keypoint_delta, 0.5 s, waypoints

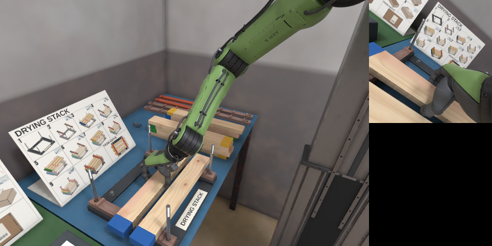R -78 545 555, 1 100 3, -89 0 46, 58, tips 15 10 124, 24 83 125, 6 83 126, -10 43 55. Base. Camera 609, 1 50 87, 100 -3 0

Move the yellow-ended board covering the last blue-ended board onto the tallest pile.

R500500500508500496492500504t500496500i500504500m500506500r500497510 B500500500
